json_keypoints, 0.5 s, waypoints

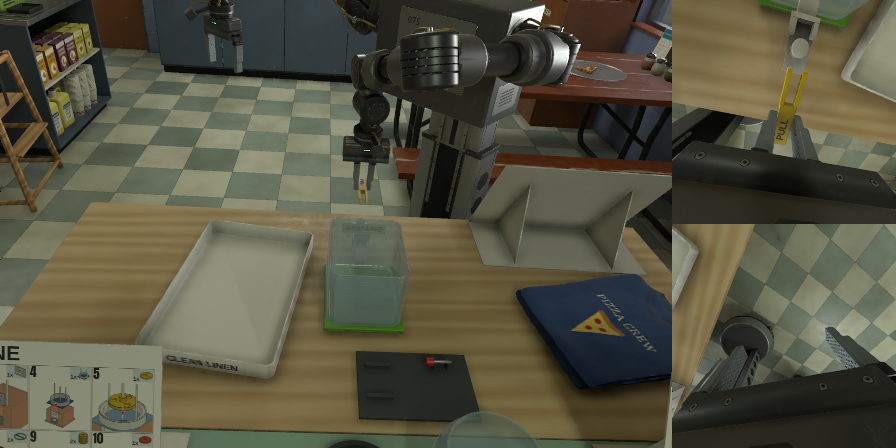R 394 -492 342, 0 0 -100, 0 -100 0, 110. L 345 -3 153, 0 0 -100, 69 -72 0, 21. Base. Camera 1200 667 781, -62 -54 -57, -69 72 6
{"right": {"points": [393.9, -492.3, 461.9, 393.9, -427.2, 341.9, 393.9, -557.2, 341.8]}, "left": {"points": [345.0, -2.8, 273.0, 359.0, -17.4, 153.0, 330.8, 12.0, 153.0]}, "base": [0.0, 0.0, 0.000]}

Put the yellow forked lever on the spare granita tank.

{"right": {"points": [394.1, -491.8, 462.0, 394.0, -426.8, 342.0, 394.0, -556.8, 342.0]}, "left": {"points": [346.9, -1.0, 215.2, 358.6, -12.8, 95.3, 336.1, 10.5, 95.2]}, "base": [0.1, 0.0, 0.000]}
